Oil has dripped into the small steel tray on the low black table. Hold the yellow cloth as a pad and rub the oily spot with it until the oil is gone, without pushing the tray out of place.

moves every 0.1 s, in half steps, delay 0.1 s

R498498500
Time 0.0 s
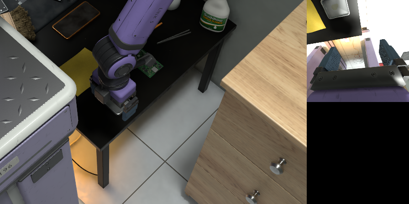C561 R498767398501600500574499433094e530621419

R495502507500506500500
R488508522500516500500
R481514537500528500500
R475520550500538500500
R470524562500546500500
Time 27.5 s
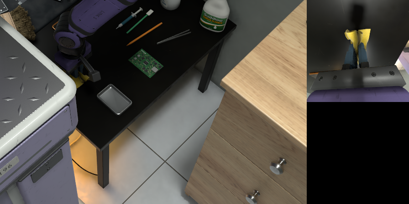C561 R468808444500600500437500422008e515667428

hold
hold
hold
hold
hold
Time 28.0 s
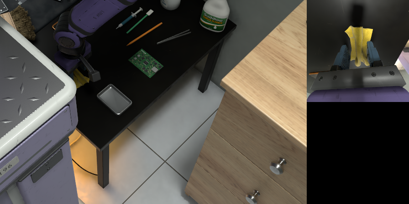C561 R468808444499600500437500422043e515667428

R500488500500500498540
R500468500500500498540
R500442500500500500540
R500420500500498500519e527438499
R500414500
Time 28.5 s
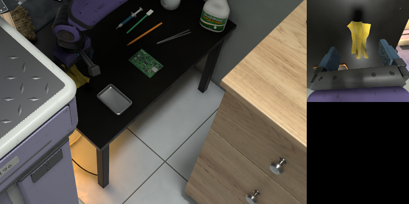C561 R468799444500600500437500422094e518662428

R500416498500500500500
R498428498
R500444500
R500466500
hold
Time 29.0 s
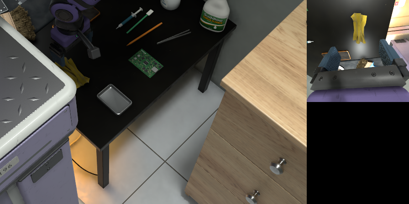C561 R468780445500600500437500422094e523645428

hold
hold
R498498500
hold
hold
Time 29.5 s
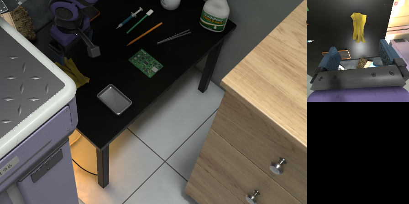C561 R468779444500600500437500422094e523643428

hold
hold
hold
R498498500
hold
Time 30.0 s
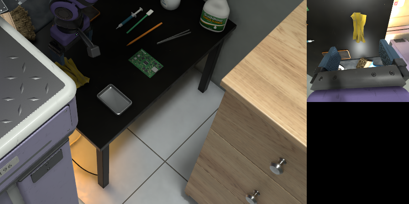C561 R468779444500600500437500422094e523643428

hold
hold
hold
hold
hold
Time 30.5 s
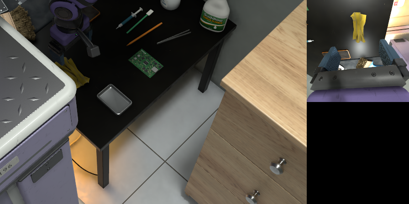C561 R468779444500600500437500422094e523643428

hold
hold
hold
hold
hold
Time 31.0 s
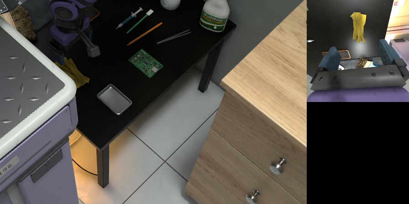C561 R468779444500600500437500422094e523643428

done
